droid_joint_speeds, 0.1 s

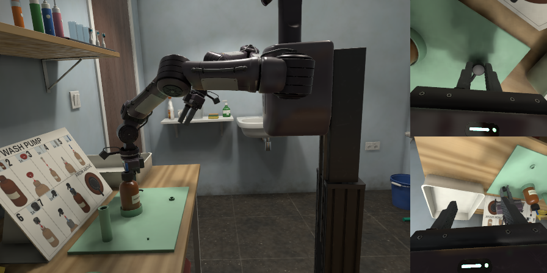R joints 134 61 -122 134 -57 -1 132, 463 -154 244, 46 27 -84, -51 86 0, 80. L joints 95 3 -127 54 -62 25 -2, 605 78 36, 0 0 -100, 53 -85 0, 22. Torso joints 760. Base. Camera 165 951 415, 18 -96 -21, -98 -18 -5

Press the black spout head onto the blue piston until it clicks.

[0.00, 0.00, 0.00, 0.00, 0.00, 0.00, 0.00, 0.27, 0.30, 0.09, 0.12, 0.22, -0.22, 0.08, 0.01, 0.88, 0.001, 0.000, 0.000, 0.00]
